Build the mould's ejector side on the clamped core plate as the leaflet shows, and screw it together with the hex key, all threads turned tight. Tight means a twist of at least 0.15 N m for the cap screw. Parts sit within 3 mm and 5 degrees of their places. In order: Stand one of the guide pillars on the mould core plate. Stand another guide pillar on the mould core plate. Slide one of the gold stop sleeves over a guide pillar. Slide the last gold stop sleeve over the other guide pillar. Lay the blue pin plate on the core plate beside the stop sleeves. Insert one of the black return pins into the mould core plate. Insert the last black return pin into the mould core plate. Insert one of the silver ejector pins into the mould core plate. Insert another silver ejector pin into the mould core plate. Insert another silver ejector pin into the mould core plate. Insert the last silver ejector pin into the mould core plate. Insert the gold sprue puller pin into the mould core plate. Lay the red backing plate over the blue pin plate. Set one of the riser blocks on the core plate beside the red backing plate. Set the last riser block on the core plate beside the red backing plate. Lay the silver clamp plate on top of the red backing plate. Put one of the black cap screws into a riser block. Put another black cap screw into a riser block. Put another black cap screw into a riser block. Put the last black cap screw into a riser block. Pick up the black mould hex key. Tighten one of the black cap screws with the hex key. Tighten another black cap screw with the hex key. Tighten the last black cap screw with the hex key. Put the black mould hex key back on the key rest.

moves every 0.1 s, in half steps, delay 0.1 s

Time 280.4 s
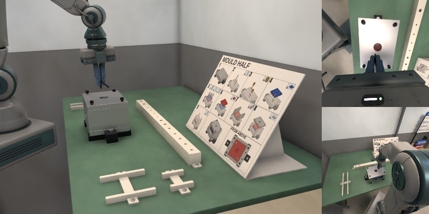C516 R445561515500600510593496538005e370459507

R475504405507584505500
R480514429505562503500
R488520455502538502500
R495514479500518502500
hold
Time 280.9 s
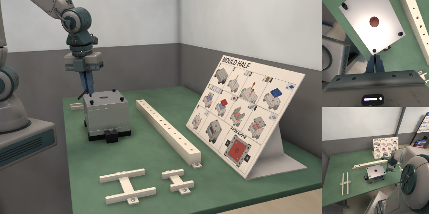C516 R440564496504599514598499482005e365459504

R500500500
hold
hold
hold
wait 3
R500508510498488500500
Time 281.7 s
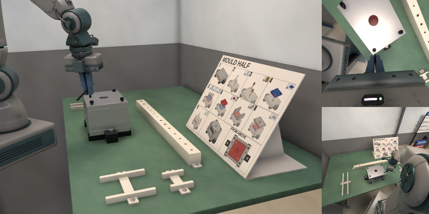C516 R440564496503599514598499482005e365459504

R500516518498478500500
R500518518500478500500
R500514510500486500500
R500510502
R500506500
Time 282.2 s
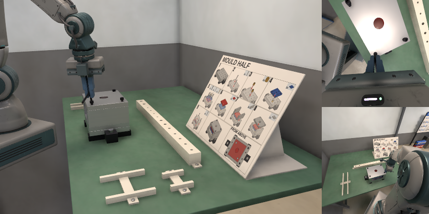C516 R440567499501599513600499495005e368459505

R500506500494500501500
R498504500488500501500
R500504502482500502500
R501504504480500502500
hold
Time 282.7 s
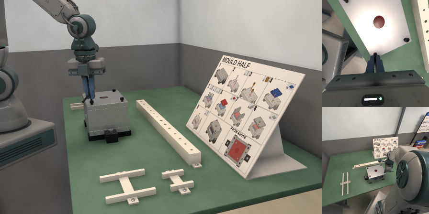C516 R440568499501600504600500495005e368459505

R500502502496498501500
hold
R500502502500500500500
hold
hold
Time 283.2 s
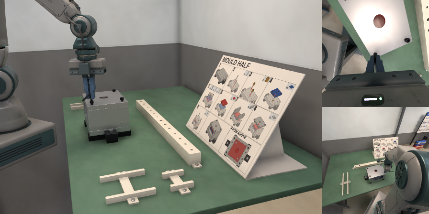C516 R440568499500600499600500496005e369459506

R500502502500500500510
R500502502500500500509
hold
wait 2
R499500504
R499500513
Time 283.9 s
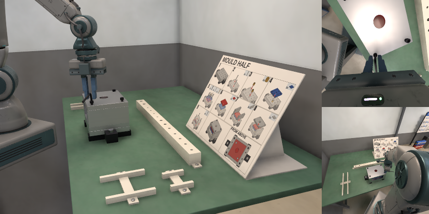C516 R440569499500600499600500496014e369459506

R499500525
R503500532
R509500533
R518500527
R530500506
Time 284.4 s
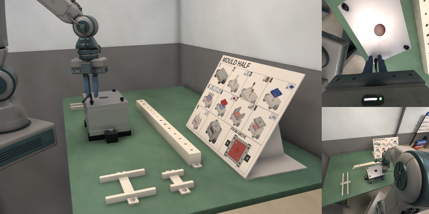C516 R441569505500600499600500496014e369459506

R535500484502498500486
R530500461502488500500
R515500448500476500500
R490500445500468500500
R467500450500466500500
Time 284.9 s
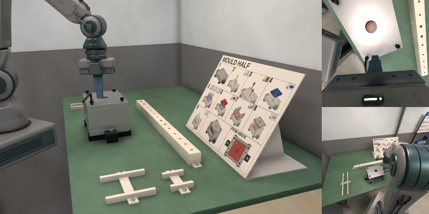C516 R447569500500600500600500504000e376460508

R446500469500464500500
R437500491498464500500
R441500521498464500500
R456500544500464500500
R485502561500464500500
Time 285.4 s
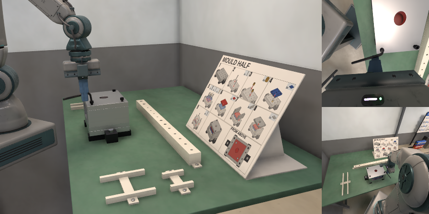C516 R435569495500600500594500535000e364459504

R512502563500464500500
R538500551500462502500
R555500529500464502500
R564502500500464500500
R558502473500464500500
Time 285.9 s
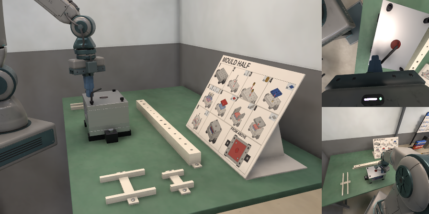C516 R437569507500600500579500561000e368459506

R536500449500464500500
R513500438500464500500
R483500440500464498500
R459500454500464498500
R442498478500464500500
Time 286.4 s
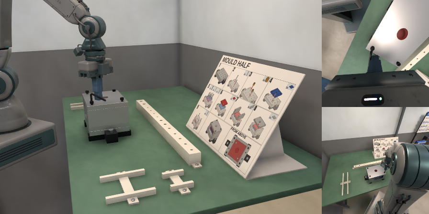C516 R447569498499600500555501583000e375460507

R437500503500464500500
R448500532500464500500
R464500553500464500500
R493500563500464502500
R521502559498464502500
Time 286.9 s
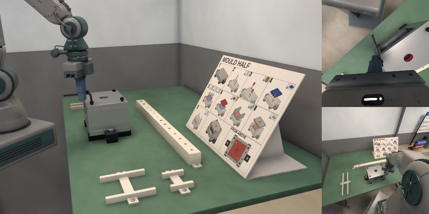C516 R433569499501600500523500597000e362459503

R546502541500464500500
R560502520500464500500
R561500489500464500500
R553500464500464500500
R526500443502464500500
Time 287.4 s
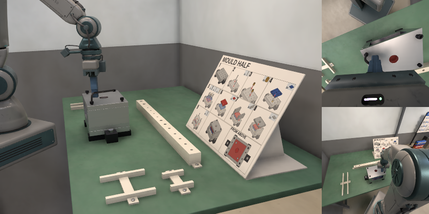C516 R444569507500600499490501600000e373460508

R500500436500464500500
R472500445500464500500
R451500462500464500500
R438500489500464498500
R441500511500466498500
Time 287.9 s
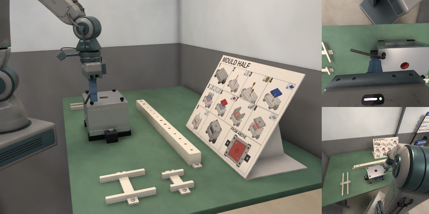C516 R442570494500600500459499591000e372460506

R462500514498478500500
R485500507
R498500500500498502500
R500500500
R500500500500500500500
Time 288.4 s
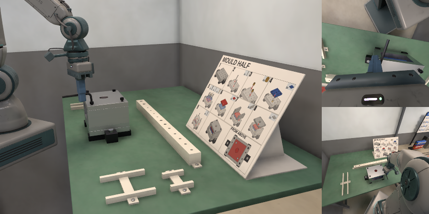C516 R434570495500600500445500583000e364459504

hold
hold
R499500504500498500500
R493500526500486500500
R493500551500472500500
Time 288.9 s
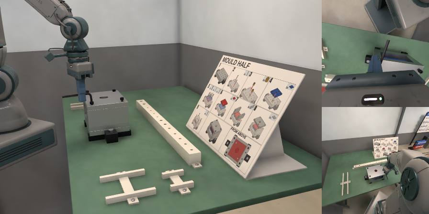C516 R434570496500600500444500583000e364459504

R507500562500464500500
R530500555500464500500
R554502533500464500500
R563502509500464500500
R556500477500464500500
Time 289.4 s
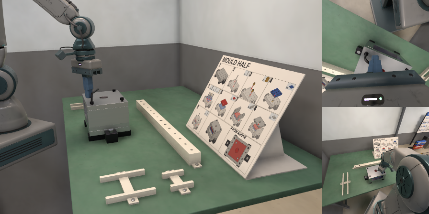C516 R439570508500600499423500564000e368459506

R543500454500464500500
R517500439502464500500
R490500437500464500500
R461498451500464498500
R443498472500464498500
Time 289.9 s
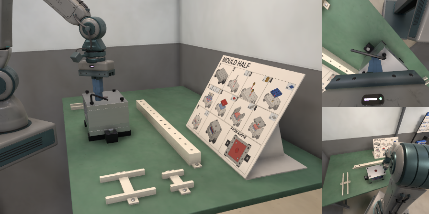C516 R446570497500600500407500536000e376460507

R436500500500464500500
R444502525500464502500
R464502551498464500500
R487500562498464500500
R515500560500464502500
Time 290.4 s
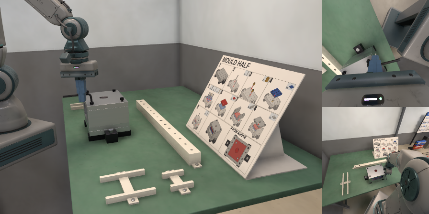C516 R433570498501600500400501504000e363459504

R541500548500464502500
R560502522500464500500
R565502496500464500500
R552500466502464500500
R534500448502464500500
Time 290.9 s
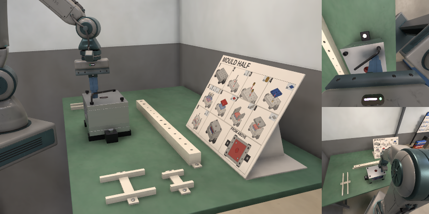C516 R443570507500600499404499472000e373460508

R505500438500464498500
R478500439500464498500
R454500459500464500500
R438500481500464500500
R439500511498462500500
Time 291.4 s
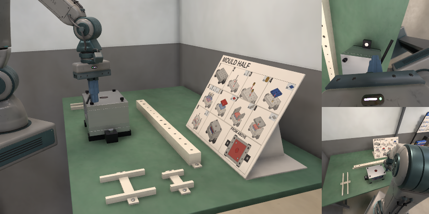C516 R443570494500600500418500442000e373460506

R448500536498464500500
R469500544500470500500e466498501
R486498540500478500500
R496484519500488502500
R499470504
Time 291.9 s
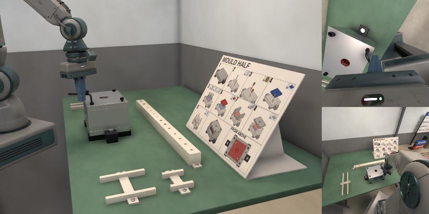C516 R432570501501600499437500422000e362459505

R505462497
R512466499
R525474503
R531484503500500500528
R527496502
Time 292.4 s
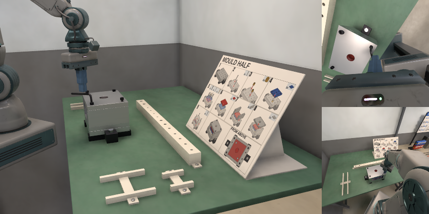C516 R434562501500600500439500421000e359459504

R515504503
R506506501
hold
hold
hold
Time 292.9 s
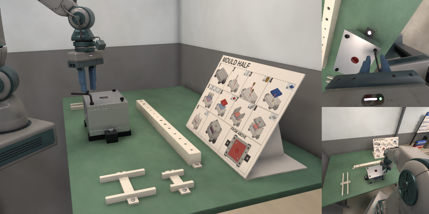C516 R438562502500600500439500421028e363459505

hold
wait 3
R498516500500490500500
R498532498500480500500
R500538498500482500500
R502532500
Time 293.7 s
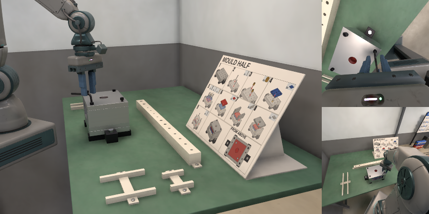C516 R438567502500600500446500416028e365459505

R498520500
R498508500500498500472
hold
hold
hold
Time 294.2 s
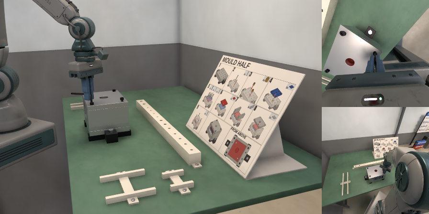C516 R438570502500600500448500414006e368459506

R502500500500504500500
R502500502500518500500
R502500502500538500500
R505500503500562498500
R505500503500580498500
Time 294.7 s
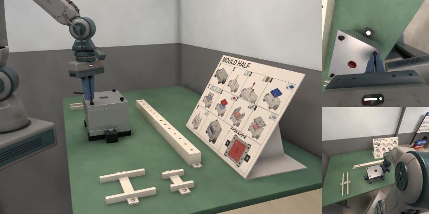C516 R438570502500600500434500425005e368459506

R506500501500590500500
R506500501500594500500
R506500499500596500500
R505500497500596500500
R505500495500598500500
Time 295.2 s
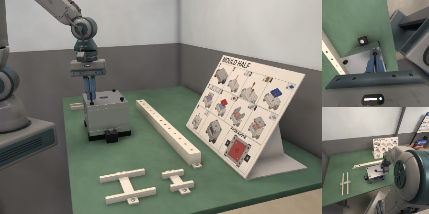C516 R440570503501600500400501497005e369459506

R505500495498598502500
R503500493498596502500
R501502494498590502500
R501502496500574502500
R501502496500554502500
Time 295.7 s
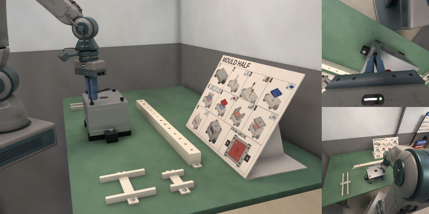C516 R441570502501600500428501569009e370459506

R502502498500532502500
hold
hold
hold
R502502498500482502500
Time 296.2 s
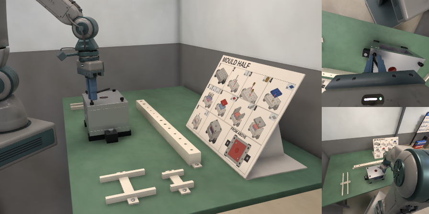C516 R441570502501600499441501581011e370459506

R500502498500462502500
R500502500500448502500
R498500502500444502500
R499494504502458502500
R501484504502476502500
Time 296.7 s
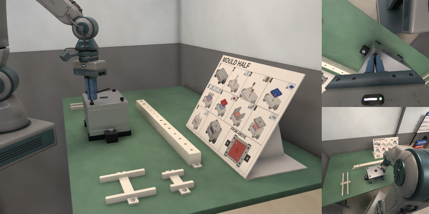C516 R441570502500600499415501553006e370459506

R508466507500488500500
R521456514498490500500
R551462526493482504500
R580474536489472506500
R596490545485468507500
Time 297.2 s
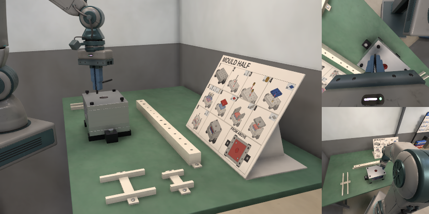C516 R448561505499600496408500540005e371459507

R591502541487470505500
R566516533491476504500
R541524518494486501500
R518518508
R505506503500498498500
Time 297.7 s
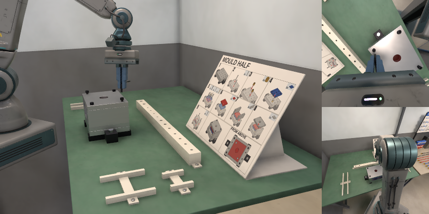C516 R465564513496599487402499521005e391464514

hold
hold
hold
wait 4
R500508490
R498514480500498502500
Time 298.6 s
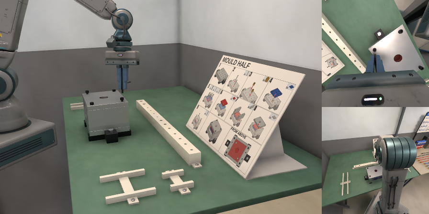C516 R466564513497599487402499520005e391464515

R498514480
R500510490
R500508498
R500508500
R500506500505500497500
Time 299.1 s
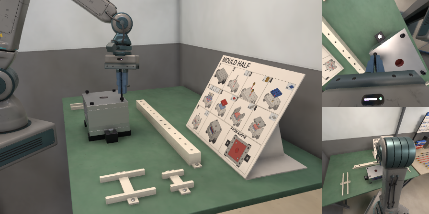C516 R465568510496599487402498519005e393465514

R500504498511500495500
R499506496517500494500
R499504496520500496500
R499500496513500495500
hold
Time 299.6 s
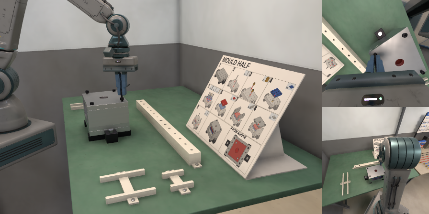C516 R465568510500600500402500519005e391464512

hold
R500500498498500500510
R500500498500500500509
hold
hold
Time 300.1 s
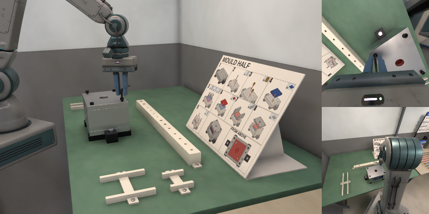C516 R465569509500600500402500519014e390464511

R500500500
R499500494
R497500488
R497500476
R493500469
R487500468
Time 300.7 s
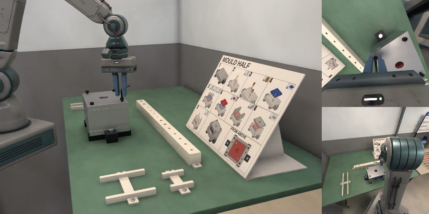C516 R464569506501600500402500519014e390463511

R479500478
R469500499
R465500520498502502486
R474500542498506502500
R493500553500512500500
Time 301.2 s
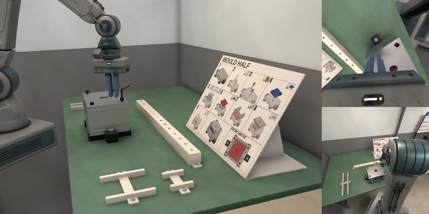C516 R458569505500600500402500520000e385462509

R520500555500518500500
R541500546500520500500
R557502524500518500500
R561502497502518500500e552518503
R552502468502520500500e545516492
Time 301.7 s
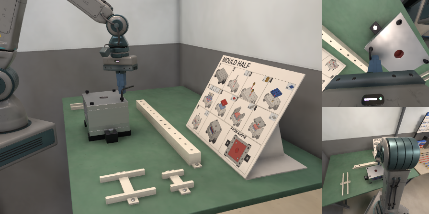C516 R466569516500600499406500535000e390464513

R538502449500520500500
R509500439500518500500
R481498441500518500500
R454498457500520500500
R440500478500520498500
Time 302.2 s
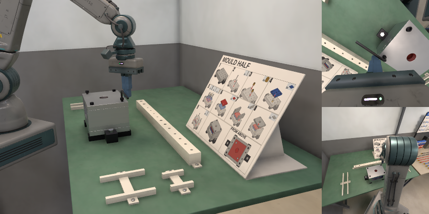C516 R469569503500600500414500550000e396465510

R439500509500520498500
R448500534500518500500
R471500555500518502500
R496500564500518502500
R527500556500520500500
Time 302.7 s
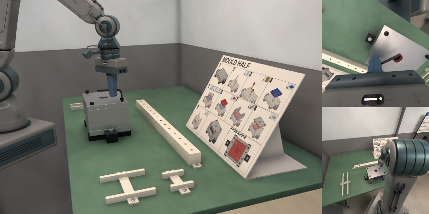C516 R458569509500600500424500565000e385462510

R548502541500520500500
R560502513500520500500
R561502487500518500500
R546500459500518500500
R526500443500520500500
